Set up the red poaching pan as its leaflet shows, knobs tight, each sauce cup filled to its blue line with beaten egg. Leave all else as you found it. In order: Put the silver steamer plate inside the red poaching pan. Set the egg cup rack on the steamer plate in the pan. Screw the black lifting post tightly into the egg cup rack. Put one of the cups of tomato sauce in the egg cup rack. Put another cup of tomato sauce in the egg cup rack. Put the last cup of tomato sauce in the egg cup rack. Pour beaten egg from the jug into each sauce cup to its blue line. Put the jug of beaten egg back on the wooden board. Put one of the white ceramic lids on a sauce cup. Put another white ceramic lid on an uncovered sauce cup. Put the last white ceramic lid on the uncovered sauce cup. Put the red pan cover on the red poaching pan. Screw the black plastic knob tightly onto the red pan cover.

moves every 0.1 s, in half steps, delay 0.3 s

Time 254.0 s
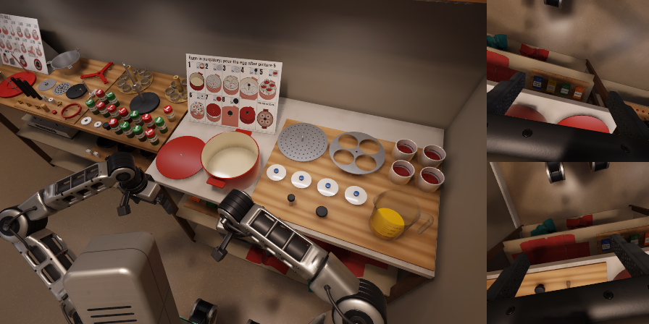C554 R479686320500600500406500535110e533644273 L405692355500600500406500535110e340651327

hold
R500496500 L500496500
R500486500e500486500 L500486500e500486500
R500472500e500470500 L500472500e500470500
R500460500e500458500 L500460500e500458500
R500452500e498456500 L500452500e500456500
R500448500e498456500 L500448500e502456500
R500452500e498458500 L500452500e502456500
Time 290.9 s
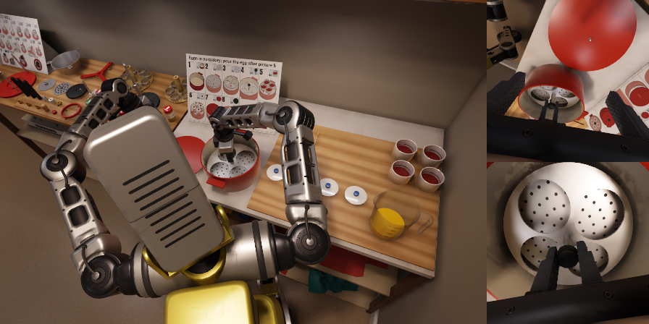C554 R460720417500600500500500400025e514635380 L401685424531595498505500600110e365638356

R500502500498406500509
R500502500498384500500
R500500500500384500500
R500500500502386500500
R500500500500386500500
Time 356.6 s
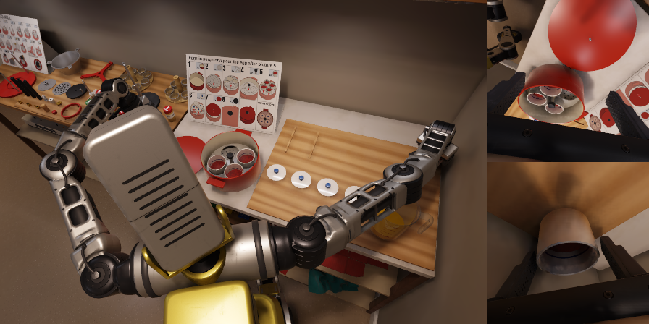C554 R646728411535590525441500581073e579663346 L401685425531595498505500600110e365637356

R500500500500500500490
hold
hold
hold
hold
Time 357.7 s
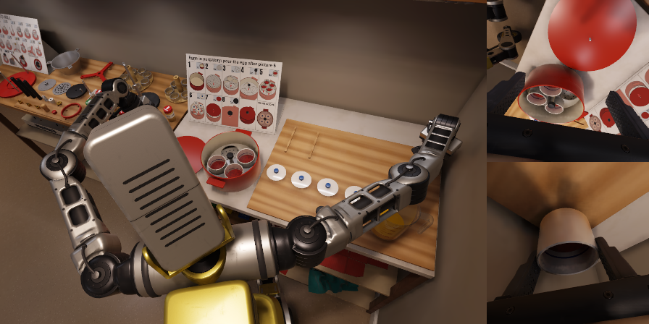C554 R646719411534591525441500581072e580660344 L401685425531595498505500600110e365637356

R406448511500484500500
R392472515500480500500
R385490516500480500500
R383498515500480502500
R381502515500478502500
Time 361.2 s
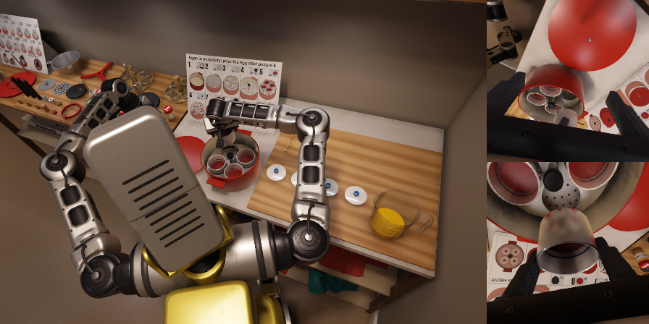C554 R456699433492591542402501480072e527644381 L400685425531595498505500600110e365637356

R500522500
R500548500
R500572500
R500584500
R500580500
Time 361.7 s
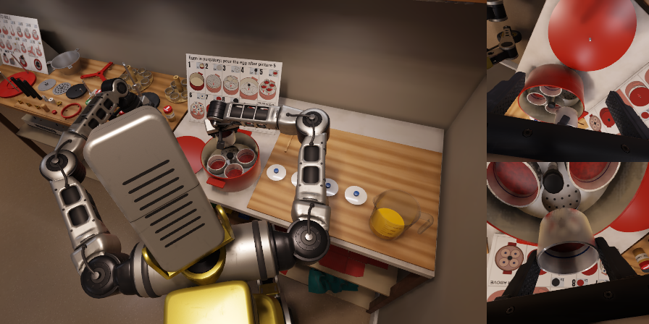C554 R456702433492591542402501480072e527645382 L401685424531595498505500600110e365637356

R500566500
R500548500
R500534498
R500526498
R500522500500498500518
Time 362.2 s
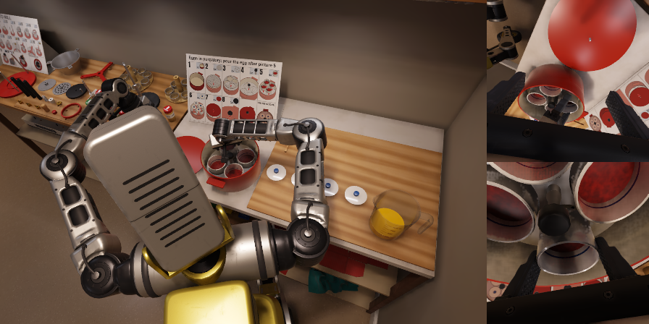C554 R456721433492591542402501480072e526655383 L401685425531595498505500600110e365637356

R500514500
R500506500500500500500
hold
hold
hold
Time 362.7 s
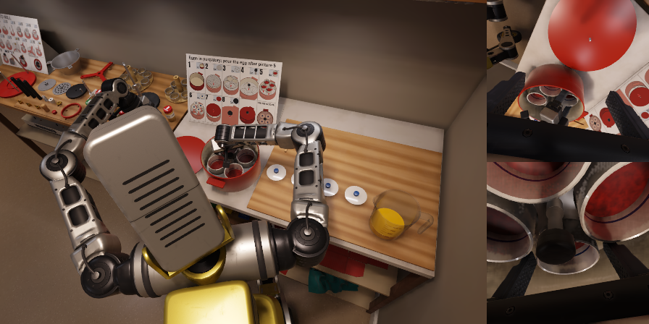C554 R456727433491591542402501479090e525658383 L401685425531595498505500600110e365637356

R500468500 L521506506500506500500
R502436498 L545512512500512498500
R516412493498506500500e519450495 L568520519501518496500
R532410481496514499500e532444490 L577522522499522494500
R557426468496524501500e548448484 L581524523499524494500
R580452452494534501500e563468479 L579522523499522496500
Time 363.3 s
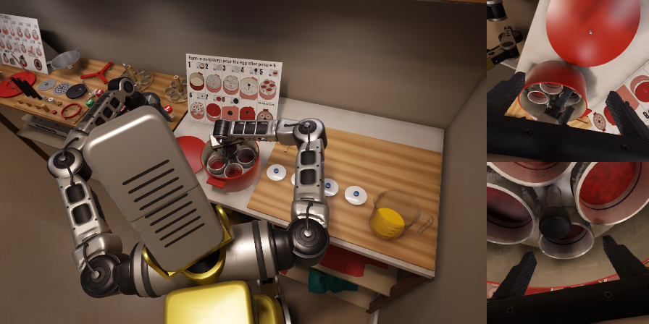C554 R456720433492590542402500479090e526655383 L405686426532595497509500600110e369638358

R594474444492540499500e567482476 L566518518501516496500
R598488441490544500500e568488472 L548514513501512496500
R599494439490544500500 L523508508500506498500
R599494439490544500500
R599496439489544502500
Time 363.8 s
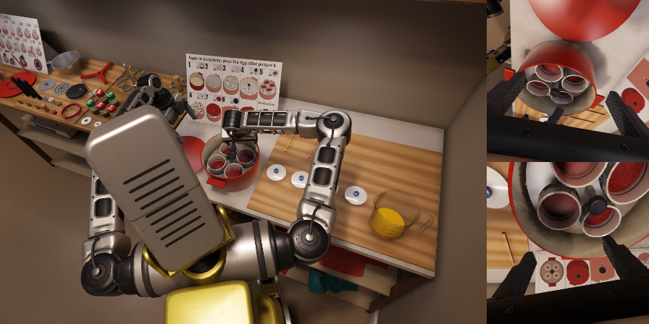C554 R475704421502592538400500507090e540644378 L426692432535593489529500596110e389644367

R599494439491544502500
R599494439491544502500
R597494438491544504500 L500498500
R597496438491544504500
R597494438493544505500
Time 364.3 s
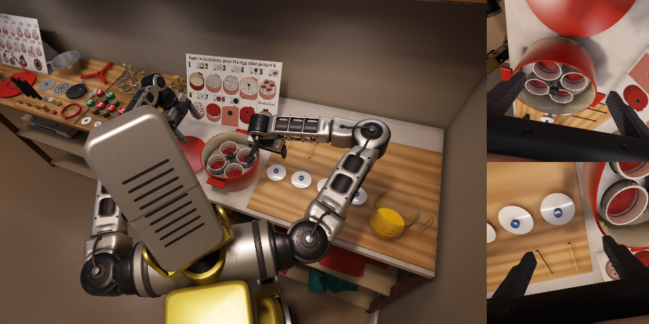C554 R499702407512595528409499541090e560644367 L428693432535593488531500595110e394646368

R597494438493544505500
R595494438493544507500
R595494438493544507500
R595494438495542507500
R595494438495542507500
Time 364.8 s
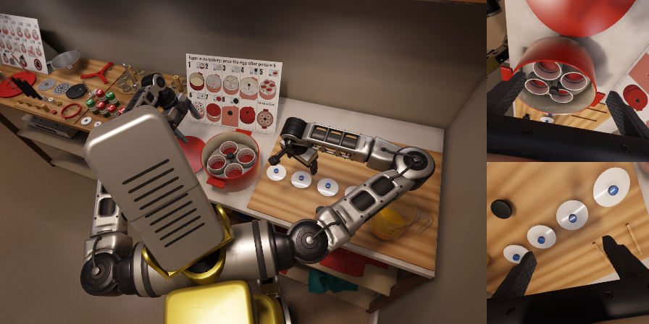C554 R526700389516597515435499576090e578648347 L428693432535593488531500595110e394646368

R594494440495544507500
R594494440495544507500e509544398
R594494440497542508500e500546402
R592494442499542508500e496532400
R592494442499544508500e489506404
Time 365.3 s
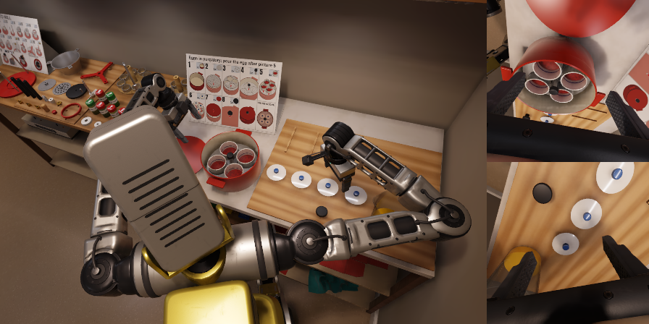C554 R551698373513599505469499595090e588657318 L428693432535593488531500595110e394646368

R592494440499544508500e484490412
R592492442499542508500e481476413
R592494442499540506500e479464425
R589492447501540506500e476454433 Le500500500
R575494455503534505500e477452447
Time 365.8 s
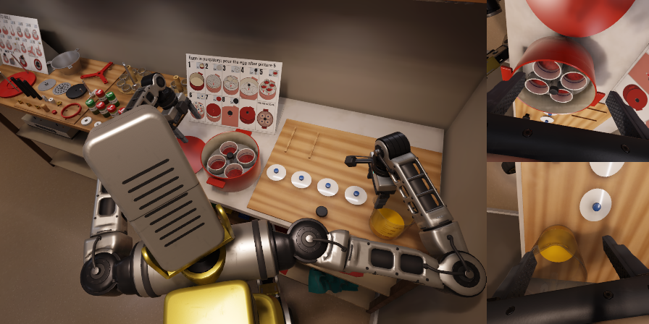C554 R576697358505600500508500600090e587662292 L428693432535593489531500595110e394645368

R557494466501528504500e484464467
R530496481500516502500
hold
R500500500
hold
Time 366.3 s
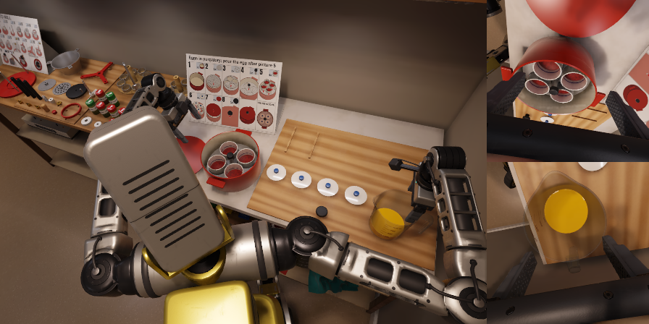C554 R595695346500600500538500592090e581652276 L428693432535593489531500595110e394646368

R504502499500500500460
R524508490
R548518480
R566534472
R570550472
R546574480e499516496
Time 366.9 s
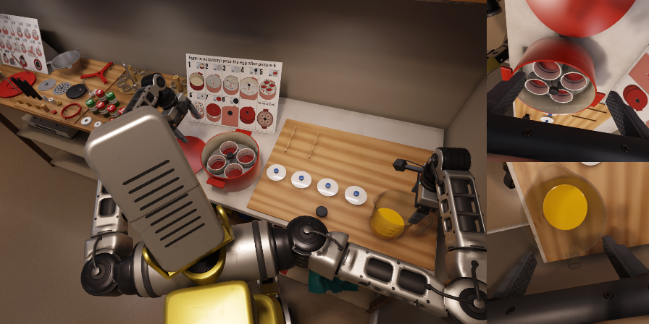C554 R598695345500600500539500592090e581652276 L428693432535593489531500595110e394646368

R520590491e500520498
R504586499e500518498
R500570500e500512498
R500548500
R500532500
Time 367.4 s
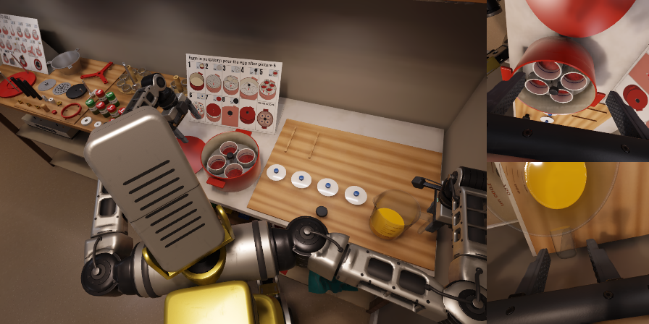C554 R610709339499600500539501592050e580654274 L428693432535593489531500595110e394646368

R500516500
hold
hold
R498500500500500500460
R500500500500500500460
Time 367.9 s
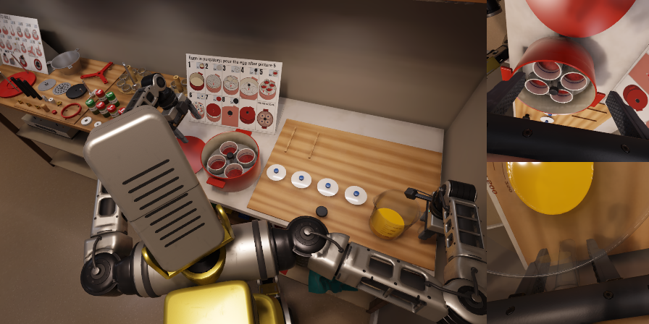C554 R611723339500600500539500592050e581656275 L428693432535593489531500595110e394646368

R500500500500500500460
R500500500500500500479
hold
hold
hold
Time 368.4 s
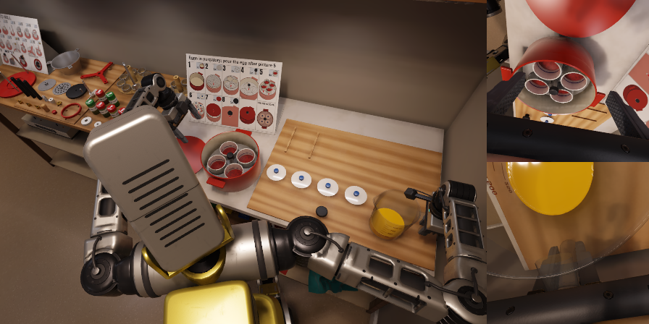C554 R611723339500600500539500592022e581656275 L428693432535593489531500595110e394646368

hold
R500468502500500500500
R497436508500498498500
R485414526500492498500e504492509
R473412546498484498500
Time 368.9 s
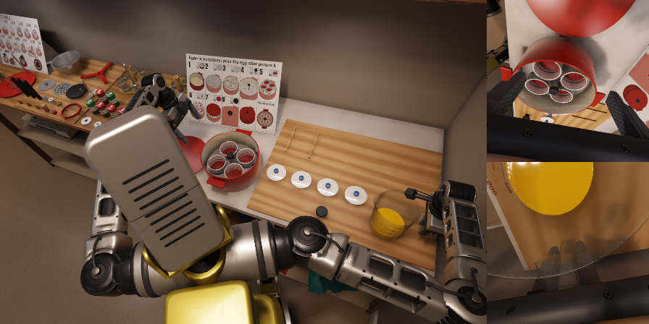C554 R611723339500600500539500592022e581656275 L428693432535593489531500595110e394646368

R463430570499476496500
R452454587499472494500
R446470594499468492500e525502572
R444476595499468494500e524506582
R442478593499468494500e519504585
